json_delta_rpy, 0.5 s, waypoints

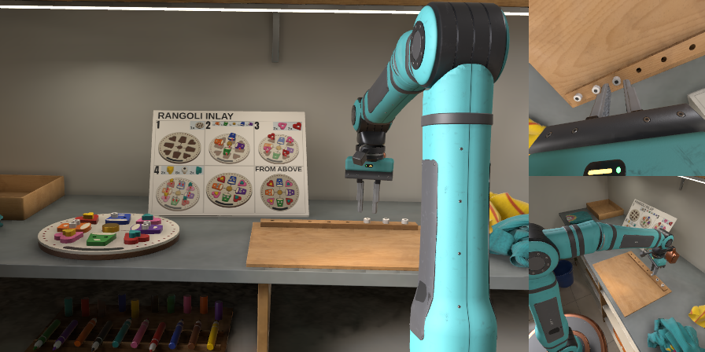R 605 265 59, 0 0 -100, -18 98 0, 24. Camera -779 -64 404, 90 39 -19, 40 -92 2

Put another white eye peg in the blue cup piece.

{"arm": {"position": {"x": -0.3, "y": 0.0, "z": -23.6}, "rotation": {"roll": -0.1, "pitch": 0.1, "yaw": 0.0}, "grip": 0.19}}
